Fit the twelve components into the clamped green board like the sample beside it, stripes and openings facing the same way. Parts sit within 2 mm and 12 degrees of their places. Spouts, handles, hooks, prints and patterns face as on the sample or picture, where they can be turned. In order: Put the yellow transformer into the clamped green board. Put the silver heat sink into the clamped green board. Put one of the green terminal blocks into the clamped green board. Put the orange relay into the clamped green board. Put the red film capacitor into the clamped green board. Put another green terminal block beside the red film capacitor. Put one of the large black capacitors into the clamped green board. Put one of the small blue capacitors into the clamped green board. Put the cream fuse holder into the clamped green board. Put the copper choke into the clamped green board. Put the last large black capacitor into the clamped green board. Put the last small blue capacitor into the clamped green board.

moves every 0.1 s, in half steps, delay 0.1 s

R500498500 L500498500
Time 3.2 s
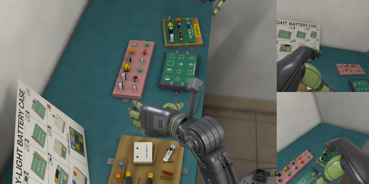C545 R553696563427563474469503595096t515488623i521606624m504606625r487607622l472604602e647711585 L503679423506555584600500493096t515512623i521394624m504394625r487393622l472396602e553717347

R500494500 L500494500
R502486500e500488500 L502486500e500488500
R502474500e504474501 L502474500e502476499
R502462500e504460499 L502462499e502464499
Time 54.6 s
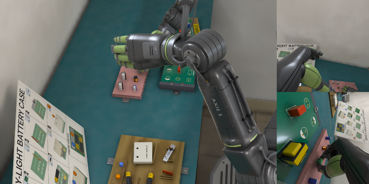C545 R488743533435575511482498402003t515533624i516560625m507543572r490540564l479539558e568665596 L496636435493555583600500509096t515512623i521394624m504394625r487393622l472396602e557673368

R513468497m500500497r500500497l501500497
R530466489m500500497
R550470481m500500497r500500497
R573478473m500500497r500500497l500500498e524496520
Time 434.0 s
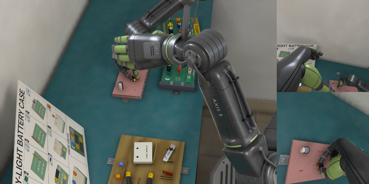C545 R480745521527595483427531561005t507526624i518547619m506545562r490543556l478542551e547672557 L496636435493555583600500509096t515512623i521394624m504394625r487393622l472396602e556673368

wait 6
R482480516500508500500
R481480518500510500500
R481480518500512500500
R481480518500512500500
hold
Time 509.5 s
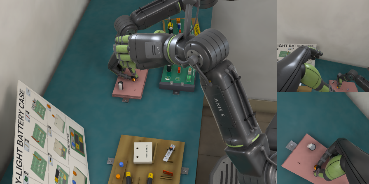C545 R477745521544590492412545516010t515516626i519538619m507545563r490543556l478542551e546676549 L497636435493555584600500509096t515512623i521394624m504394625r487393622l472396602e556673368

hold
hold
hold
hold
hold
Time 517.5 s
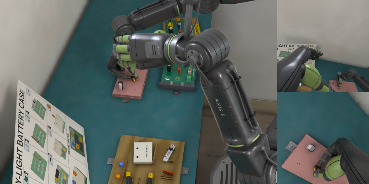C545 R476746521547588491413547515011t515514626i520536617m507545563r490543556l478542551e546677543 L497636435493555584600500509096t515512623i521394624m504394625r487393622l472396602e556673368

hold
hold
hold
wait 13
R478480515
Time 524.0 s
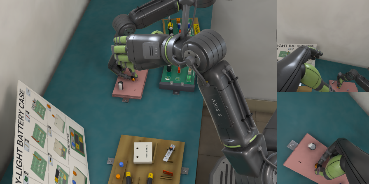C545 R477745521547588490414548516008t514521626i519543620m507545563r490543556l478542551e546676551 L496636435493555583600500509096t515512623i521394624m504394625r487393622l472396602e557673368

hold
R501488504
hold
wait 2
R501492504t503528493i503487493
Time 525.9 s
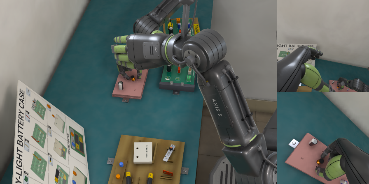C545 R481743520520598495404521518015t515525624i515567625m506543571r490542564l478539559e550671569 L496636435493555583600500509096t515512623i521394624m504394625r487393622l472396602e556673368

Ri499509501m500500502r500499501
hold
Rm500501502r500499501
Rt500505500i500499501
R500504500i500497500
R498506500t500505500i500495500
R500506498500498498500t500505500i501494500
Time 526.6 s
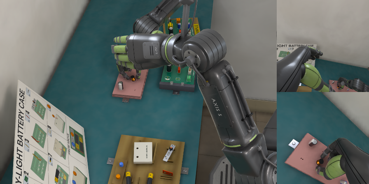C545 R481743520520598495404521519011t515528624i515565626m506543574r490540566l478539559e550671569 L496636435493555583600500509096t515512623i521394624m504394625r487393622l472396602e556674368

Rt500504500
Rt500499500i501495500
Ri501493500
Rt500499499i501493499
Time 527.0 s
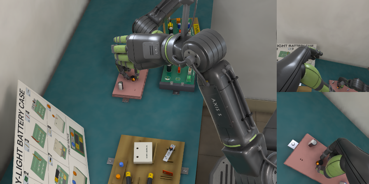C545 R480743521520598495404521518008t515530625i515561626m506544574r490540566l478539559e550671568 L496636435493555583600500509096t515512623i521394624m504394625r487393622l472396602e556673368

Ri501493499
Rt500502499i501494499
Rt501517495i503483493m500500498r500501499l501500499
Rt503532488i506470484m500500497r500500497l501500497
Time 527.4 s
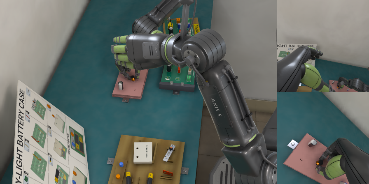C545 R480743521521598495404521518006t515529624i516557626m506544574r490540566l478539559e550671568 L495636435493555583600500509096t515512623i521394624m504394625r487393622l472396602e556673368

Rt505540480i509461474m500500497
R505502497499500498500i509462475m500500497r500500497
R500502498498500493500t506538481m500500497r500500497l501500497
R498502500497500487500m500500497r500500497
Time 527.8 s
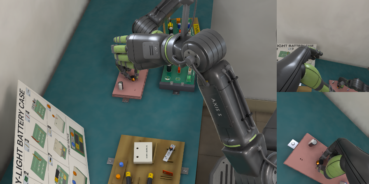C545 R480744521521598495404522518002t515533624i516555625m506544571r490540563l479539557e550671568 L496636435493555583600500509096t515512623i521394624m504394625r487393622l472396602e556673368

R496502499496498483500m500500497r500500497
R494502499496498484500i508463476m500500497r500500497l500500498
R496500499498500491500
R499500498499500496500t505540479i508465477m500500497r500501498l500501498
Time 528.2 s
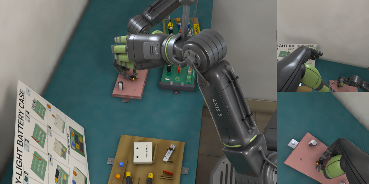C545 R480744521531595493407532517003t515531624i516554625m507544567r491540560l479539554e549672564 L496636435493555583600500509096t515512623i521394624m504394625r487393622l472396602e556673368

hold
hold
R496500499498500493500t506541479i508465478m500501498r499501499l500501499
R494500500497500487500
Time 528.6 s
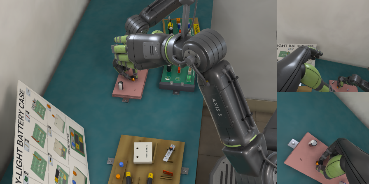C545 R479744521533594493407533518003t515531624i517553625m507544565r491541558l479540552e549673563 L496636435493555583600500509096t515512623i521394624m504394625r487393622l472396602e556673368

R491500502496500484500
R492498500496500484500i507467479r500501499l500501499
hold
R494496499i507469480r500501499
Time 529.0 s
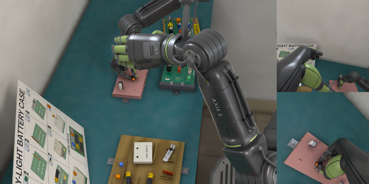C545 R479744521542590491411543517005t515528625i517551624m507545563r490541557l479541551e547674556 L496636435493555583600500509096t515512623i521394624m504394625r487393622l472396602e556674368

hold
hold
R492496500497500495500i507470481r500501500
R489496501496500491500
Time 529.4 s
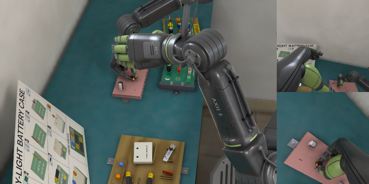C545 R479744521544590491412544517005t515528625i517551624m507545563r490542556l478542551e547675555 L496636435493555583600500509096t515512623i521394624m504394625r487393622l472396602e556673368

R487496501497500489500
R487496501499500489500t506545478i506472483
R489494501498500493500t505545478i507469479
hold
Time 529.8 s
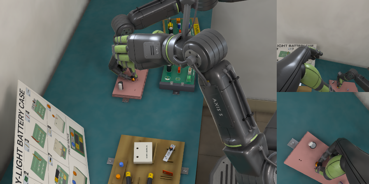C545 R478745521551586490416552516007t515525625i517548623m507545563r490543556l478542551e546676546 L496636435493555583600500509096t515512623i521394624m504394625r487393622l472396602e556674368

hold
hold
R489492501
hold
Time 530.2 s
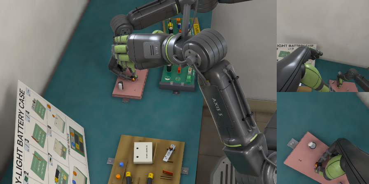C545 R478745521551585490416552516007t516524625i518547623m507545563r490543556l478542551e546676544 L496636435493555583600500509096t515512623i521394624m504394625r487393622l472396602e556674368

R487490501
R487490503
R487490503
hold
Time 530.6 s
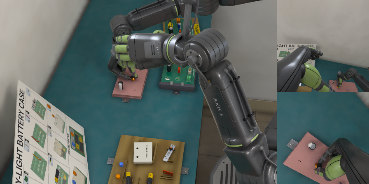C545 R478746521552585490416553515008t515522625i518545622m507545563r490543556l478542551e546677540 L496636435493555583600500509096t515512623i521394624m504394625r487393622l472396602e556674368

hold
R487490503
R484490504499502504500
Rt506551478
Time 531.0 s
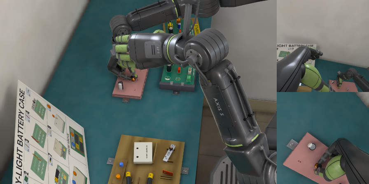C545 R477746521552585490416552516009t515520625i518543621m507545563r490543556l478542551e546677537 L497636435493555583600500509096t515512623i521394624m504394625r487393622l472396602e556674368

R486488507i505476482
R486490507e498494467
hold
Ri505478483
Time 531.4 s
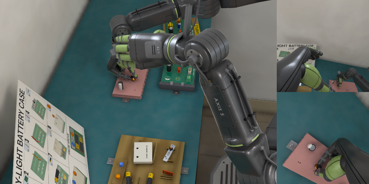C545 R477746521551585490416552516010t514518626i519541620m507545563r490543556l478542551e546677536 L497636435493555583600500509096t515512623i521394624m504394625r487393622l472396602e556673368

R488488507500500502500
hold
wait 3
R490490508
hold
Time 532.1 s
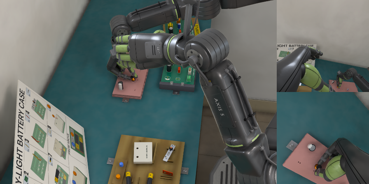C545 R477746521551586490416552515010t514518626i519541620m507545563r490543556l478542551e546677534 L497636435493555583600500509096t515512623i521394624m504394625r487393622l472396602e556673368

hold
hold
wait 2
R494490507
R500490506
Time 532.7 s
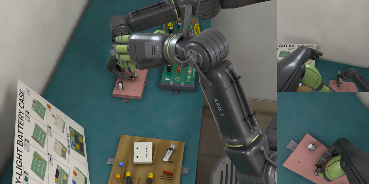C545 R477746521551586490416552515009t514518626i519541620m507545563r490543556l478542551e546677535 L497636435493555584600500509096t515512623i521394624m504394625r487393622l472396602e556673368

R505490505
R505490503t506551478
R505492503i506475481
Ri506475482
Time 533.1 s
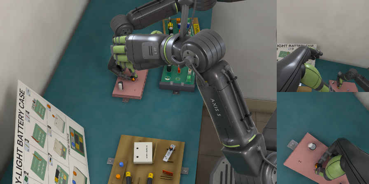C545 R477745521550586490415551516008t514522625i518544621m507545563r490543556l478542551e546676546 L495636435493555583600499509096t515512623i521394624m504394625r487393622l472396602e556673368

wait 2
Rt504538488i504479487
Rt501513497i501492496
Rt500499500i500501500
Rt500497500i500503500
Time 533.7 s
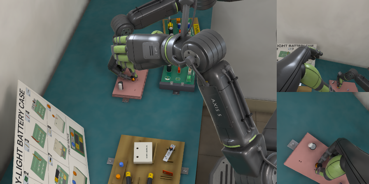C545 R478745521550586490415551516008t514522626i518545622m507545563r490543556l478542551e546676548 L496636435493555583600500509096t515512623i521394624m504394625r487393622l472396602e556673368

Rt500496499i499505500
Rt501491498i498523502m500498503r500499502l500499504
Rt501495499i497526503m500498505r500498506l500499503
Rt501501500i498520503m500499508r500499504l501498506
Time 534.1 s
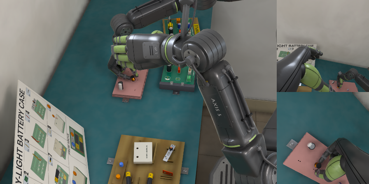C545 R478745522550586490416551516017t514517625i517553622m507545564r490543557l478541551e546676547 L496636435493555583600500509096t515512623i521394624m504394625r487393622l472396602e556673368

Rt501506500i498519503l500499503
Ri498520503m500500504r500498503
Ri498522503m500500502r500498504l500500502
R502504500t500502500i498524503m500500502
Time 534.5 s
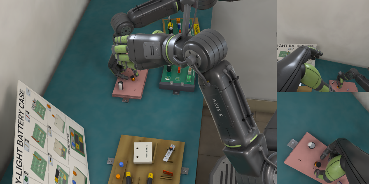C545 R478744522550586490416551516019t515519624i516561622m507543571r490541561l478540556e546675547 L496636435493555583600500509096t515512623i521394624m504394625r487393622l472396602e556673368

R504502501501500502500i498526503m499500502
R504500501502500509500i498527503r500501501l500500502
R504496501502500515500i497528502r500501501
R508492502501502519500i497527502
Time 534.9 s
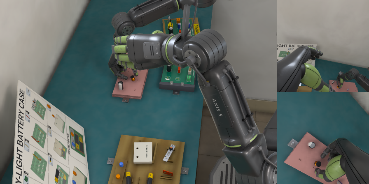C545 R478743521548587491414549516019t515520624i516567624m506543574r490540565l478540558e546674551 L496636435493555583600500509096t515512623i521394624m504394625r487393622l472396602e556673368

R510490500503500521500i498524500r500500501l501500501e511480556
R512488501504500524500i498518500e510476550
R512486501503500521500i499510499
R511486499502500517500i500496500
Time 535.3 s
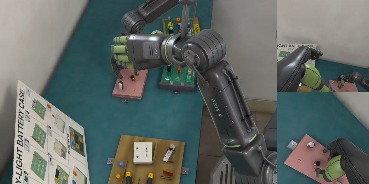C545 R479740521533594493408534517031t515521624i514591626m506543574r490540566l479539560e548670563 L495636435493555583600500509096t515512623i521394624m504394625r487393622l472396602e556673368

R509490498i501484500
R506494500499500504500i502482500
Ri501487500
hold
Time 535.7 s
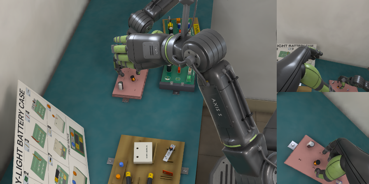C545 R480739521526596494405526517026t515521624i514580626m506543574r490540566l479539560e549668567 L496636435493555584600500509096t515512623i521394624m504394625r487393622l472396602e557673368

Ri500497500
hold
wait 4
R503500503 B500500501
R504498507500502500500 B500500503
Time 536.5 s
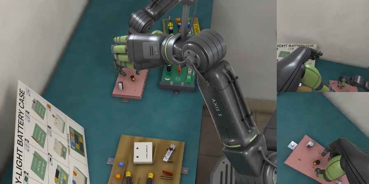C545 R479739521526596493405526517022t515521624i515574626m506543574r490540566l479539560e550668568 L496636435493555583600500509096t515512623i521394624m504394625r487393622l472396602e557673368

R507498514 B500500506
R508498518500504500500 B500500509
R508498525500506500500 B500500511
R511498532500506500500 B500500514
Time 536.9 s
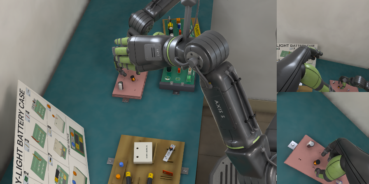C545 R480739521526596493405526517022t515521624i515574626m506543574r490540566l479539560e549668568 L496636433492555583599500510096t515512623i521394624m504394625r487393622l472396602e558673367

R512496536500506500500 B500500516
R513496540500508500500 B500500519
R514498543500508500500e512492528 B500500520
R516498545500508500500 B500500522
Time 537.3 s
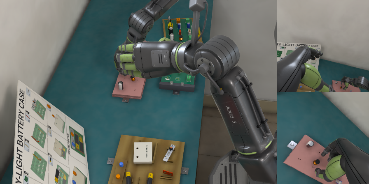C545 R480739521526596493405527518022t515521624i515574626m506543574r490540566l479539560e547668571 L499636428488555583599500514096t515512623i521394624m504394625r487393622l472396602e564673364

R515498547500510500500 B500500522
R517498548500510500500 B500500523
R517498548500508500500 B500500523
R515498547500508500500 B500500523
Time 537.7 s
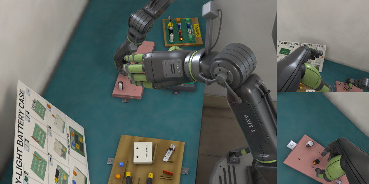C545 R480739521526596493405526518022t515521624i515574626m506543574r490540566l479539560e545667573 L503636419482555582598500521096t515512623i521394624m504394625r487393622l472396602e572673360

R514498545500510500500 B500500522
R514498543500508500500 B500500521
R513498540500508500500 B500500519
R512500536500508500500e511490521 B500500517
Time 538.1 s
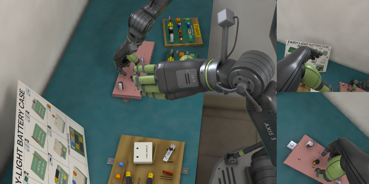C545 R480739521525596493405526518022t515521624i515574626m506543574r490540566l479539560e542666575 L508636411477555580596500528096t515512623i521394624m504394625r487393622l472396602e581673357

R511500532500506500500e508492516 B500500515
R510498525500504500500 B500500513
R507496520500504500500 B500500510
R506498516 B500500507
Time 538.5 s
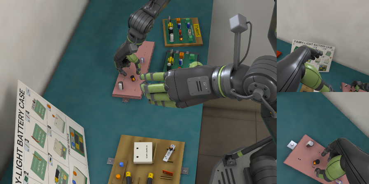C545 R480739521525596493405526518022t515521624i515574626m506543574r490540566l479539560e541665576 L511636406473555579595500532096t515512623i521394624m504394625r487393622l472396602e587673355

R504498509
B500500501
R501498502
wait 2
R502504499t500503500i500496500
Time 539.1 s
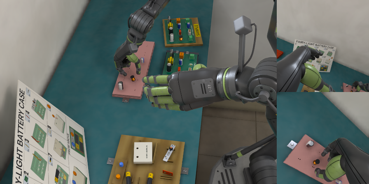C545 R480739521526596493405526518022t515521624i515574626m506543574r490540566l479539560e540665576 L512636404472555579594500534096t515512623i521394624m504394625r487393622l472396602e588673355

R503510497501500502500t500504500i500494500
R503516495t500504500i500494500
R505518495500500502500t500504500i500494500m500501501
R504514499t500504500i500494500
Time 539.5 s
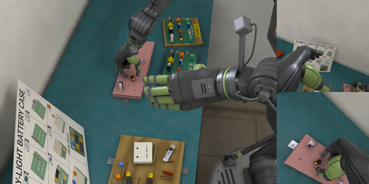C545 R480741520525597494405525518017t515524624i515569626m506543574r490540566l479539560e540666576 L512636404472555579594500534096t515512623i521394624m504394625r487393622l472396602e588673355

R504508501t500504500i500494500
Rt500504500i500494500
R504502501t500505500i501494500
Ri501494500
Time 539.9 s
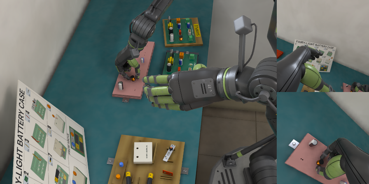C545 R480743520524597494405525518010t515528624i515563626m506544574r490540566l479539560e540667576 L512636404472555579594500534096t515512623i521394624m504394625r487393622l472396602e588673355

Rt499505500
Rt500502500i500499500
Rt501515495i502484494m500500498r500500499l500500499
Rt504530487i505470485m500500497r500500497l500500497
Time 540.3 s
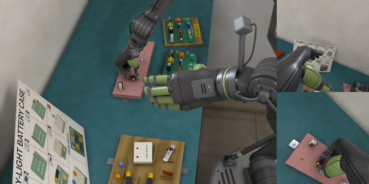C545 R480743520524597494405525518005t515531625i516558626m506544574r490540566l479539560e540667576 L512636404472555579594500534096t515512623i521394624m504394625r487393622l472396602e588673355

Rt506540479i509461475
Rt506538480m500500497r500500497
Rt506539479i508461475m500500497r500500497l501500498
Rm500500497r500500497l501501498
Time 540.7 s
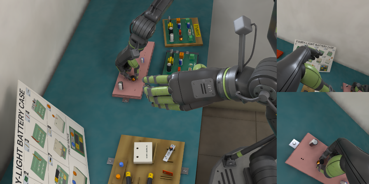C545 R480743520524597494405525518001t514534624i516557625m506544571r490540563l479540557e540667576 L512636404472555579594500534096t515512623i521394624m504394625r487393622l472396602e588673355

Rm500500497r500500497l501501498
Rm500500497r500500497l500500498
R497498503500500494500
R495500505499500487500t507538480m500500497r500501497l500500498
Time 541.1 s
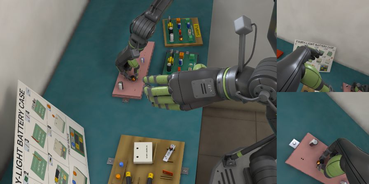C545 R480743520524597494405525518001t514534624i516557626m506544568r491540560l479540555e540667576 L512636404472555579594500534096t515512623i521394624m504394625r487393622l472396602e588673355

R493500504498500485500
R493500504498500485500t507539479i508462476m500500497l500501498
R493498504498500491500
Ri508463477m500501498r499501499
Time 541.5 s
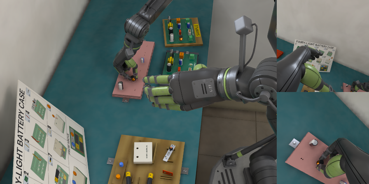C545 R480744520534594493408535517002t515532624i517555625m506544565r491541557l479540552e538668573 L512636404472555579594500534096t515512623i521394624m504394625r487393622l472396602e588673355

hold
Ri508465478r499501499l500501499
hold
R495498505498500493500
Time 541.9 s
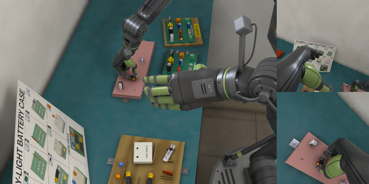C545 R480744520535593492408536517003t515531624i516554625m506545563r490542556l478541552e538668572 L512636404472555579594500534096t515512623i521394624m504394625r487393622l472396602e588673355

R492498506497500487500
R490500506498502485500
R490500506498502485500t507543478i507467480r500501500
R492498506
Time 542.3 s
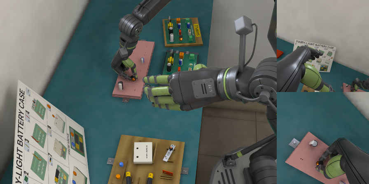C545 R479744520542590491411543517004t515529625i517552624m506545563r490542556l478542551e537669569 L512636404472555579594500534096t515512623i521394624m504394625r487393622l472396602e588673355

R493496504499500498500
R495496505
Rt507545477i506470481
hold
